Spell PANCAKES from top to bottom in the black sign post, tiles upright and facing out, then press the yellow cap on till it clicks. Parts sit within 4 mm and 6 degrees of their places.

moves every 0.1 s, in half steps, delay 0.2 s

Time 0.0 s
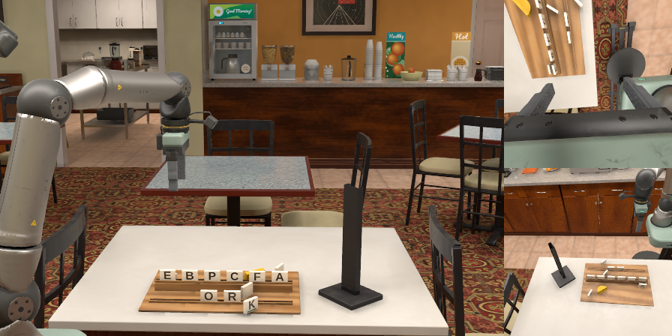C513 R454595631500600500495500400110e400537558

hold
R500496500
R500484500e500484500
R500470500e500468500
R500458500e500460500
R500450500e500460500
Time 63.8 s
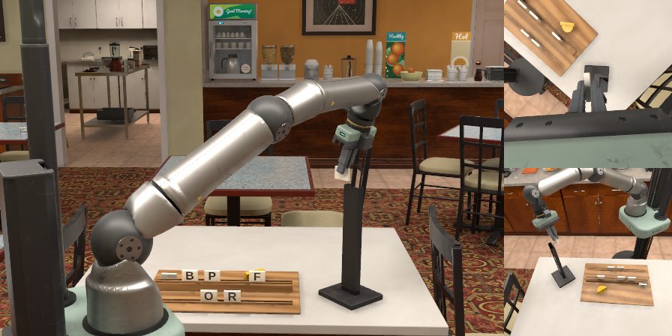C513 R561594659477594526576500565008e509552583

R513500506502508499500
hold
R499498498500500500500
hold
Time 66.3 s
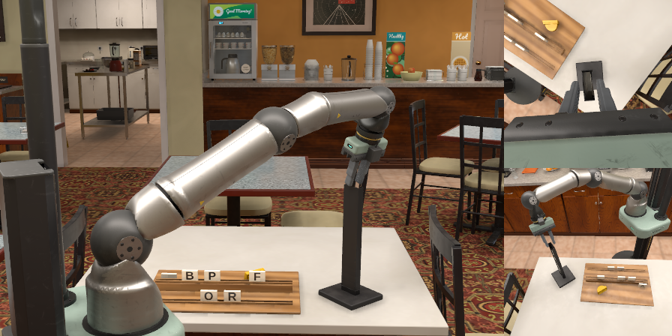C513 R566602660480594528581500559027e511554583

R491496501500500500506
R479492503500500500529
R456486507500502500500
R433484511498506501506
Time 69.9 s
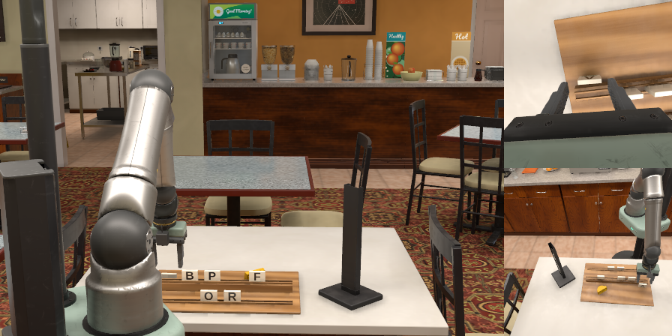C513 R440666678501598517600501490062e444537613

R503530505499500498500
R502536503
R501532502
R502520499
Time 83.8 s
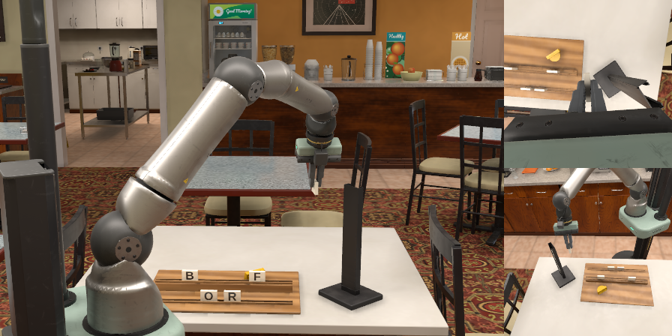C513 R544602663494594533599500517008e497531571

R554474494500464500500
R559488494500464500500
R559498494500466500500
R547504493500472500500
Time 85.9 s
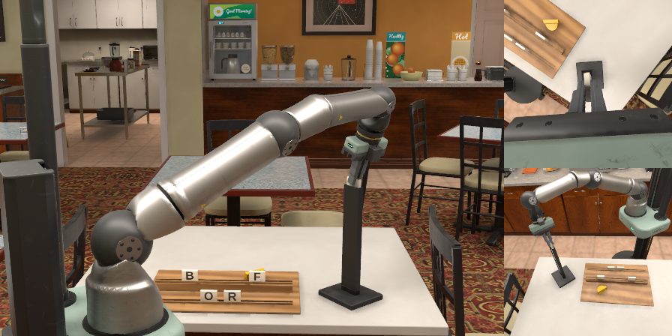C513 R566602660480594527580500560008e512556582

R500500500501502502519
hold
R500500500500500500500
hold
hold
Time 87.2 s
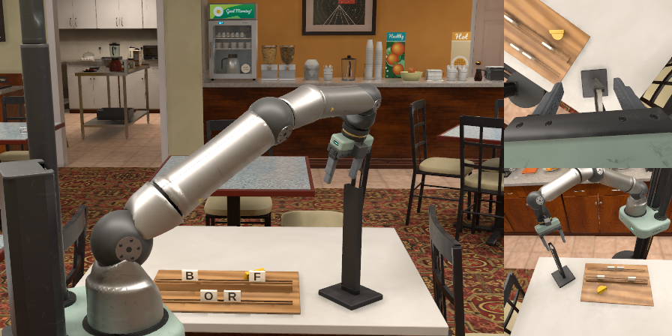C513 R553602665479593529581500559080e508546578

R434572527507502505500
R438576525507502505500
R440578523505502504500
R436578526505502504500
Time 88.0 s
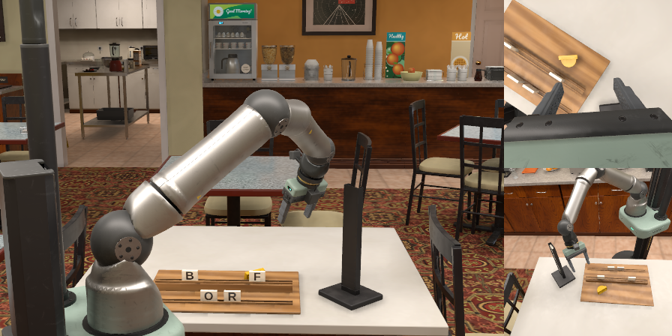C513 R525635677474588539583500556080e507546578

R436576526506502503500
R438576525505502504500
R441576525505502504500
R449576523506502503500
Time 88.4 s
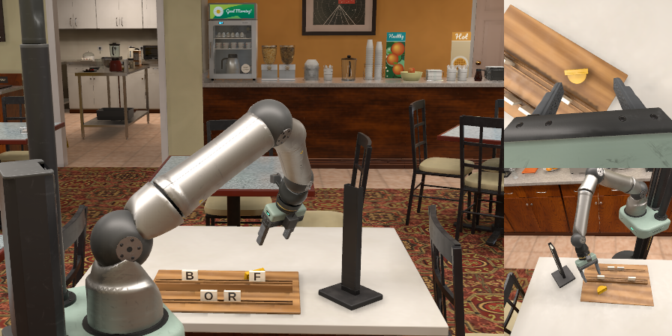C513 R509654684472585544584500555080e509552584

R458570515506502503500
R476552510
R489534504503500501500
R497516502
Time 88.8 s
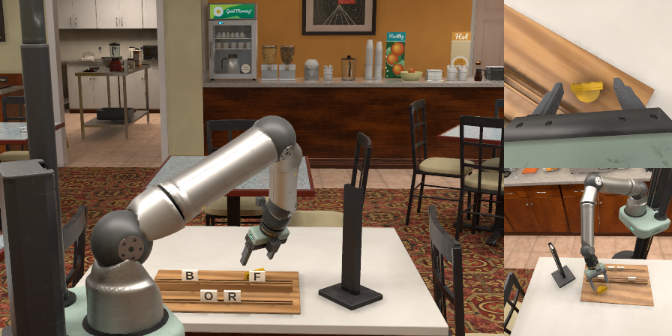C513 R501667687471583547584500554080e511561589

hold
hold
hold
R500508500
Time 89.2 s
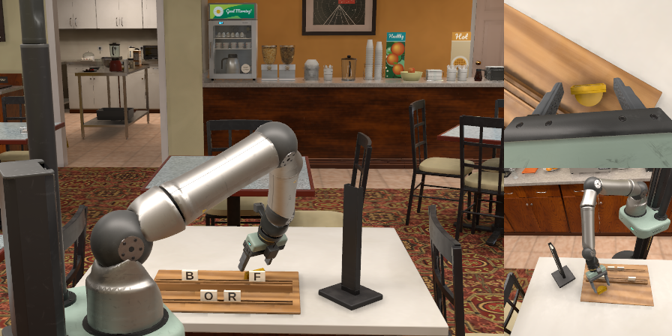C513 R501669687471583548584499554080e511563590

R499518498501500502500
R500528500
R500534500499500503500
R498528501
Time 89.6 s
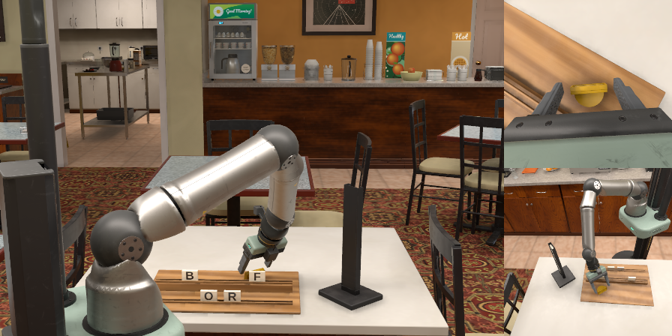C513 R501673687470582548584500554080e513566590

R500518500
R500508500
R500504500
hold
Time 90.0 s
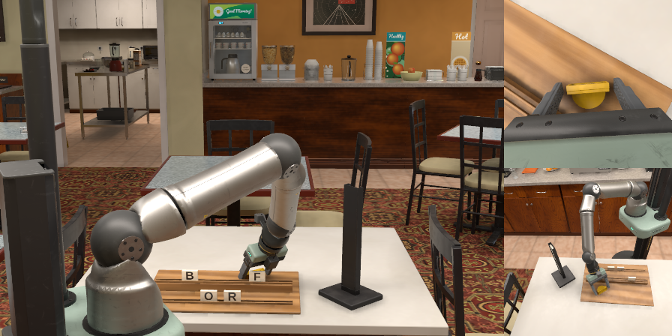C513 R501677687469582547584501554080e513570591

R500500500500500500470
hold
hold
hold
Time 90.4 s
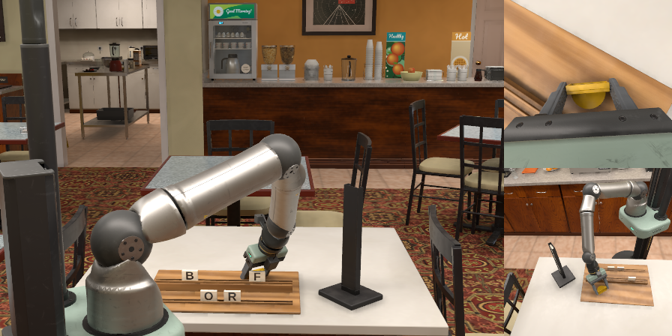C513 R501677687469582547584501554062e514570591

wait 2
R502490499
R502476499
R503460498500498496500
R509448495499496491500
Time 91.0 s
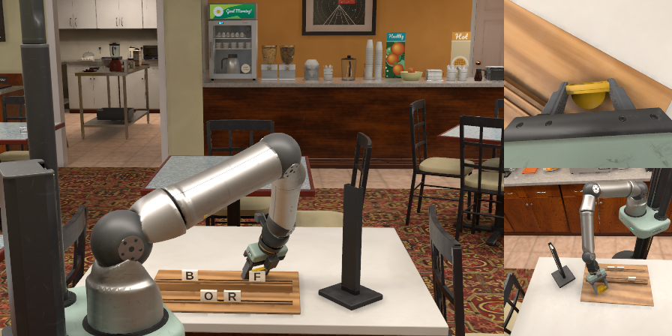C513 R501675687469582548584500554062e513568590

R517446490497490483500
R529450486495486475500
R535454484494482469500
R537454483493482467500
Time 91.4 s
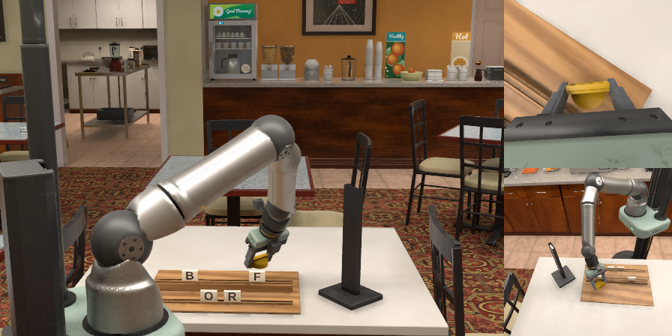C513 R505664685477587544580491559062e508556589

R538454485494482469500
R538452485495482468500
R538454482494482466500
R537454483493482467500
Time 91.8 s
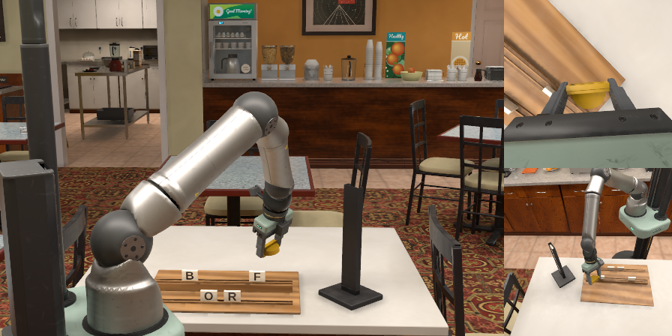C513 R514652681496593537564474572062e499544589

R538452485493482467500
R538450485494482466500
R538450485494482466500
R538452485494482469500
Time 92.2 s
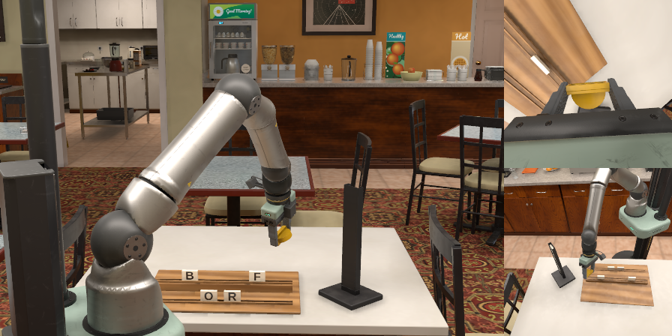C513 R522642677512593534548465581062e490535588

R538452485494482469500
R538452485494482466500
R536450486494482466500
R536450486493482467500
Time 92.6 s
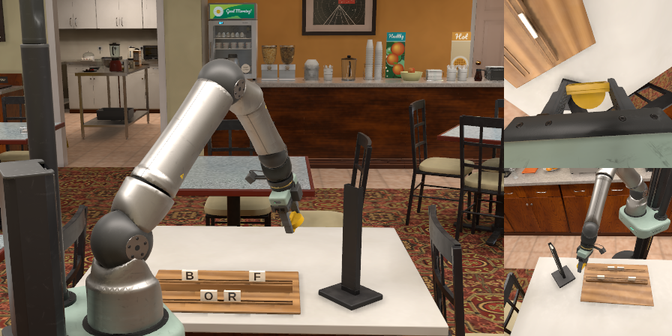C513 R530631674530590532526460588062e481528587

R538450485494482469500
R536450486495482468500
R538448485494482466500
R537448488494482466500
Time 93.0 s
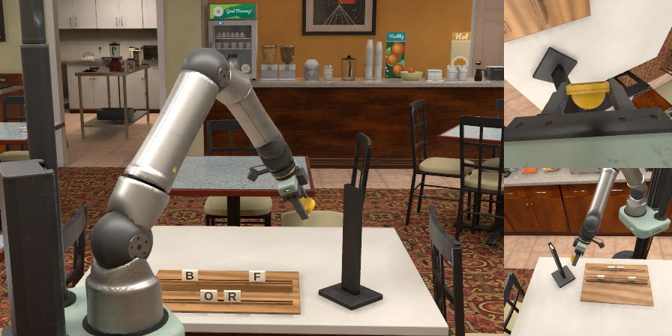C513 R538620671547582534503460592062e474523585

R537448488495482468500
R536446486495482468500
R534448487493482467500
R535448489494482466500
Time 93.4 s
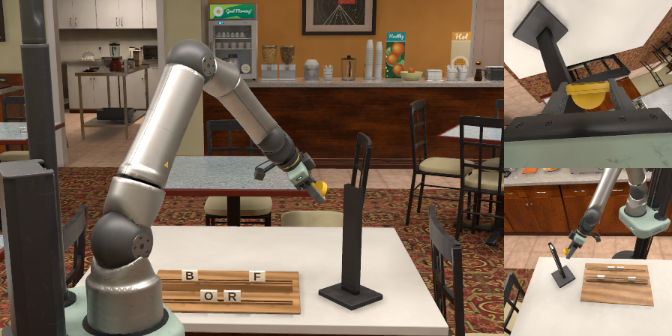C513 R546608668561569538480467592062e467519583

R537450488495482468500
R536454486494484469500e490492490
R536472486494484469500e522494478
R537488488495484471500e546500471
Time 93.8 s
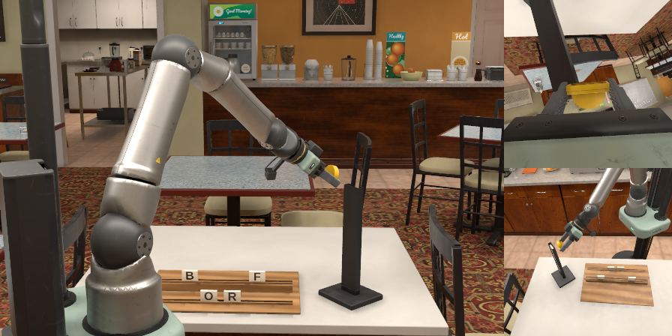C513 R554597665571555544461479590062e461517582

R541498488496484472500e556506472
R544510484496482470500e559514478
R539516487496482472500
R527512491498486480500
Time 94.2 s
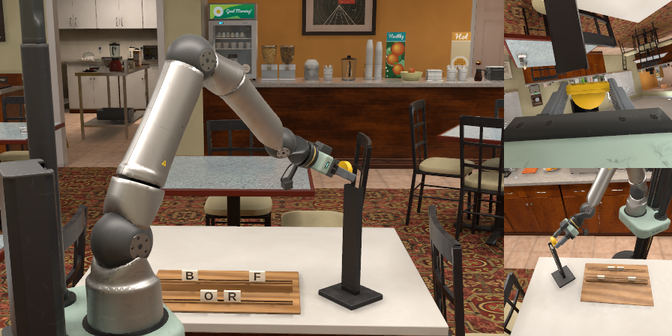C513 R564598661576539552445495584062e472518577

R515506494498492489500
R505502497500498496500
hold
hold
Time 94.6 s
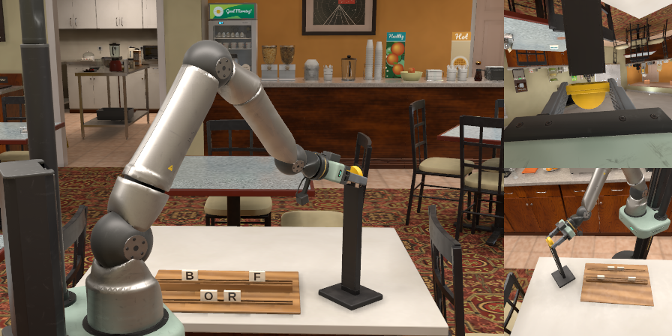C513 R567599660576534555441499581062e478520575

hold
R501504502
R502508503
R502514503497498499500
R499518503
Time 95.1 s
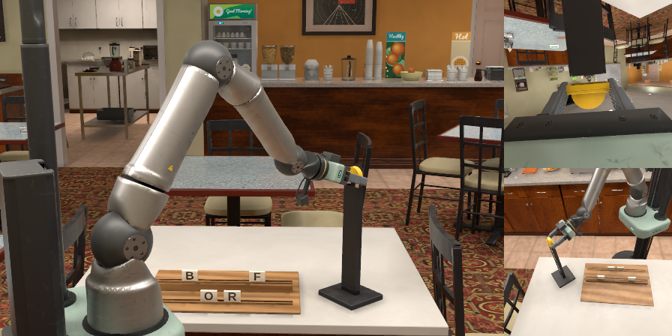C513 R567600660576534555441500581062e478521576

R500518500
R500516500
R500516500
R501516502
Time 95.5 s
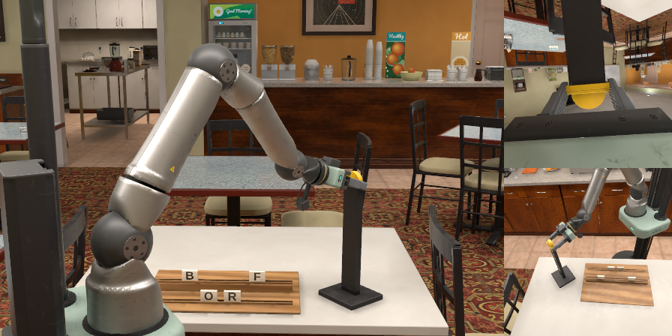C513 R567603660576534555441501581062e480522577

R500516500
R500518500
hold
hold
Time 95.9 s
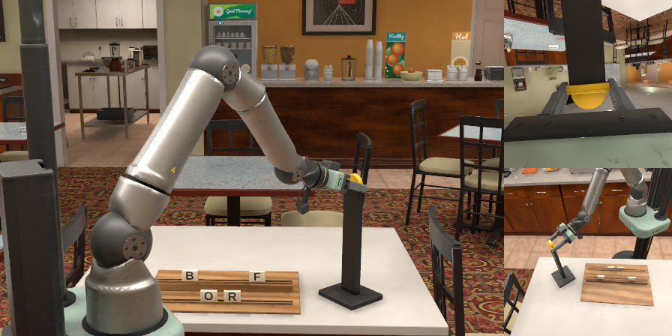C513 R567604660576533556441500581062e481523577

hold
R501512502
R501508502
R501502502
R501500502498500501500
R501498502
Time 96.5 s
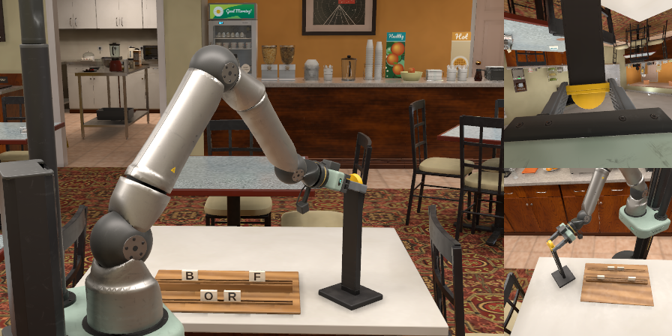C513 R567604660576534555441500581062e481522577

R501496502
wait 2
R500496500498500501531
hold
R500498500
hold
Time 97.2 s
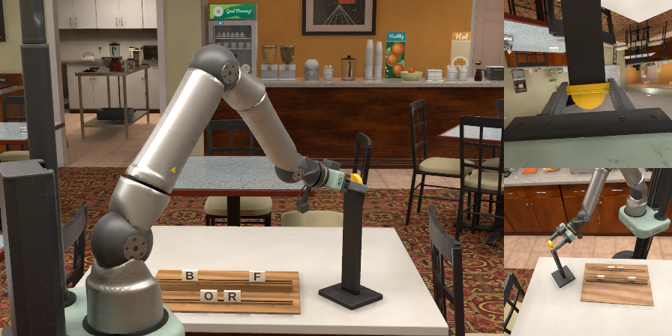C513 R567604660576535555441500581082e480522577

R498502497
R492498493
R483492487
R472488479
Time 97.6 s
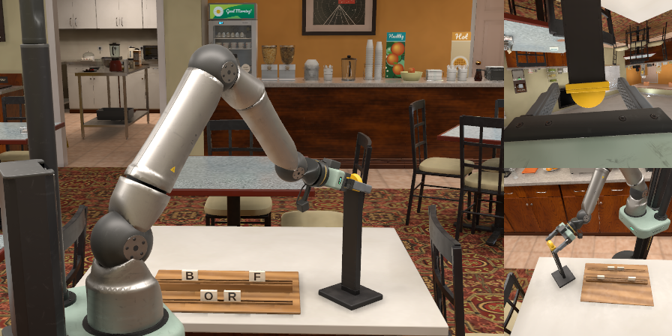C513 R567604660576535555441500581093e480521576

R461486469
R452488461
R446490455
R443490450
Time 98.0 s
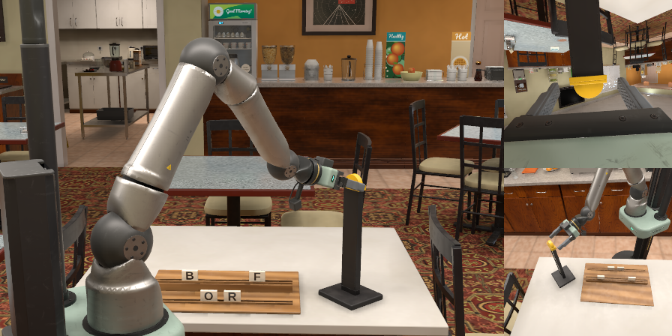C513 R560601654576535555441500581093e473516571

R442492448
R440492449
R441490451
R444490452
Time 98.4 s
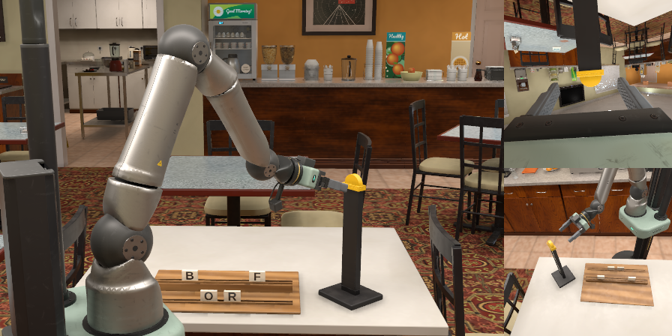C513 R547599643576535555441500581093e463510563

R454494460
R468496472
R483498487
hold
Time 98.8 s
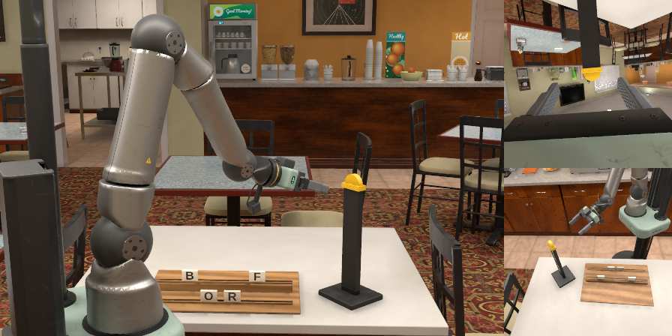C513 R535597634576535555441500581093e454507556

R500500500
hold
hold
hold
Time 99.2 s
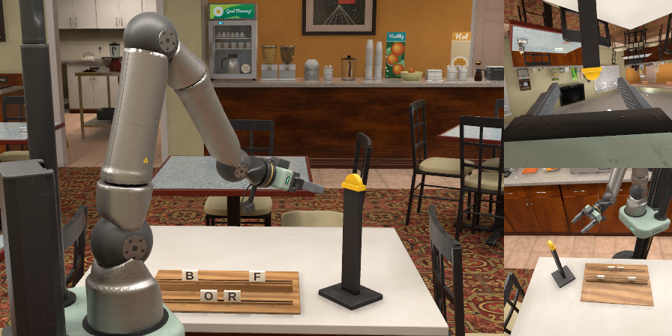C513 R534597633576535555441500581093e453507555

hold
hold
hold
hold
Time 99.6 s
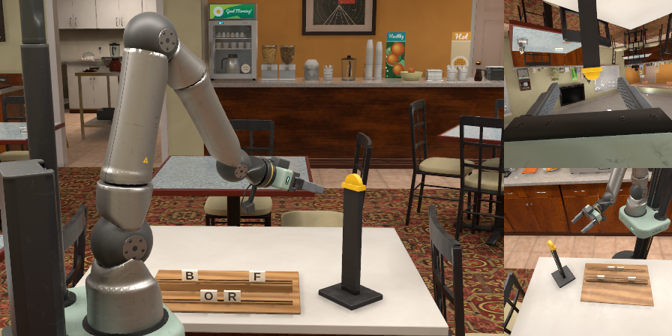C513 R534597633576535555441500581093e453507555

hold
hold
hold
hold
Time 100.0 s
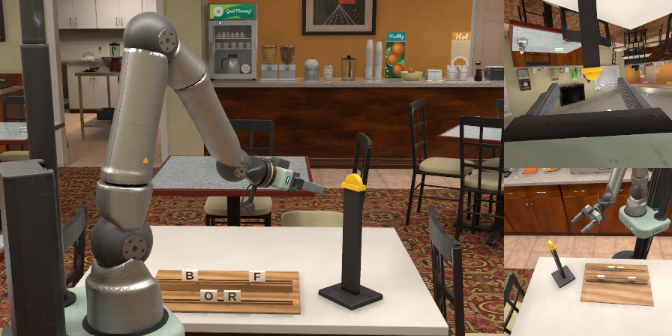C513 R534597633576535555441500581093e453507555

done
